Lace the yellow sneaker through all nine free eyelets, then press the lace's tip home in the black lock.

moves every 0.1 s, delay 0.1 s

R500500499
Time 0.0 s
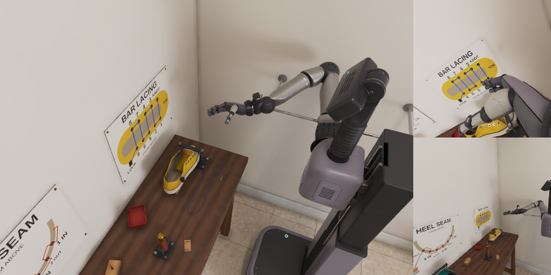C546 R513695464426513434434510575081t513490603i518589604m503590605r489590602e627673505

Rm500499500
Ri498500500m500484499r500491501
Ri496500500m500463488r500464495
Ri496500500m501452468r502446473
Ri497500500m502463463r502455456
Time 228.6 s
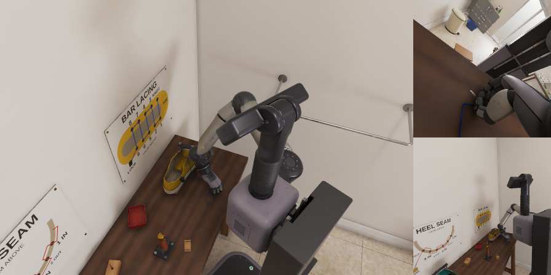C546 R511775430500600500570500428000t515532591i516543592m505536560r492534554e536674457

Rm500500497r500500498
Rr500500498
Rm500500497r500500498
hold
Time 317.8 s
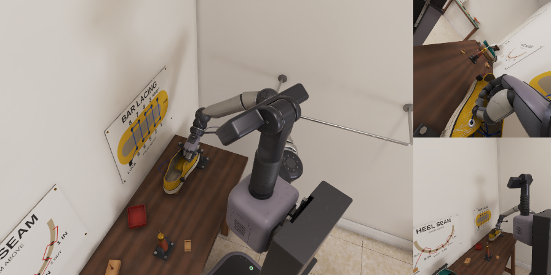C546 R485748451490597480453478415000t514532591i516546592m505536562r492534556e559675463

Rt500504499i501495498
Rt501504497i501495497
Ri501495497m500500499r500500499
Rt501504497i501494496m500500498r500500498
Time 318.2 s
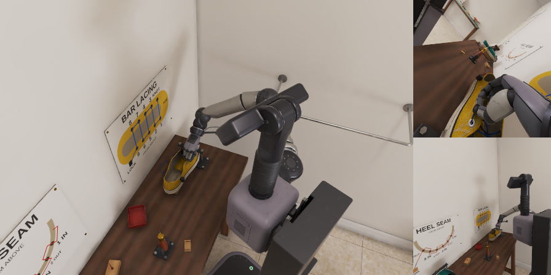C546 R485748451490597480453478415000t515533591i516543592m505536562r492534556e559675463

Rt501505497
Rt501506497i501493496m500500497r500500497
Rt501507497
Rt501507496i501492495m500500497r500500498
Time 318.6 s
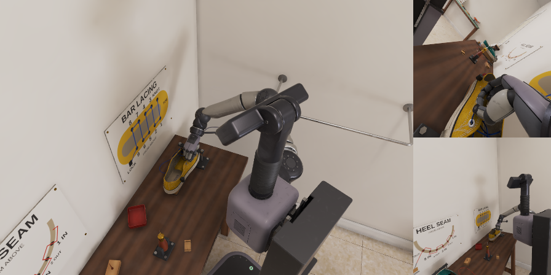C546 R485749451490597480453478415000t515533590i517543592m505536560r492534553e559675463

Rt501508496m500500497r500500498
Rt501509495i501491494
hold
Rt501510494i502490493m500501498r500501498
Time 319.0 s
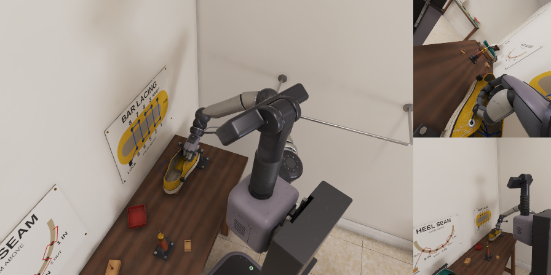C546 R485748451490597480453478415000t515533591i516543592m505536557r492534551e559675463

hold
Rt502511493i503489492m500501498
Rt502512493i503488492r500501499
Ri503488491r500501499
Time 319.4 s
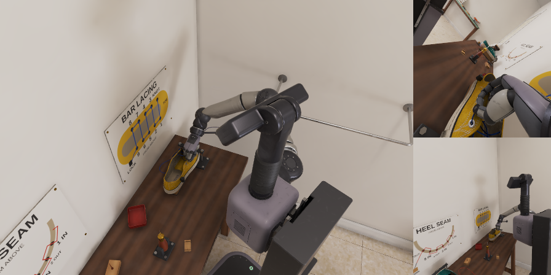C546 R485748451490598480453478414000t514533591i516543592m505537555r492535549e559675463

Rt502513492i503487491
Rt502514491i503487490
Ri503486489m500500501r500500501
Rt502515491
Rt502515490i503485488
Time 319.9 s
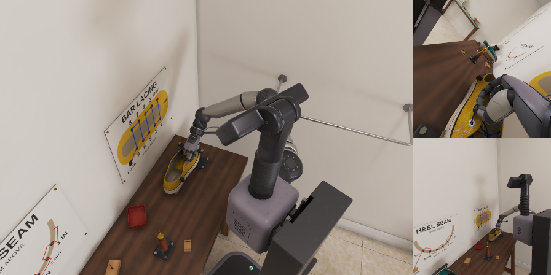C546 R485748451490598480453478414000t514533591i516543592m505537554r492536549e559675463

R501499499499499498500t503516490
R503498499498498495500t503516489i504484487
R504498498498497493500m500500499r500500499
R505497498497497492500t503517488i504483486
